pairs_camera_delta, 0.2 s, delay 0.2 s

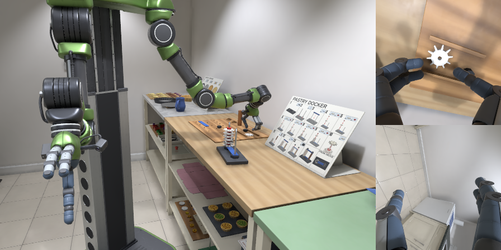R -229 130 485, 27 66 -70, 15 -75 -65, 126, tips 0 -75 146, 12 74 147, -12 74 147. L 373 27 1570, -1 96 26, -53 -23 82, 48, tips 0 33 129, 12 -32 131, -12 -32 131. Base. Camera 482, 1 -96 -26

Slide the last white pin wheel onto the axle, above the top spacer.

R: position x=+0 y=+0 z=+0 rotation rx=+0.1 ry=+0.0 rz=+0.0 index index_x=+0 index_y=+0 index_z=+0 middle middle_x=+0 middle_y=+0 middle_z=+0 | L: position x=+0 y=+18 z=+5 rotation rx=+0.0 ry=+0.5 rz=+0.2 grip=+1 thumb thumb_x=+0 thumb_y=-1 thumb_z=+0 index index_x=+0 index_y=+0 index_z=+0 middle middle_x=+0 middle_y=+0 middle_z=+0 | base forward=+0 left=+0 turn_left=+0.0
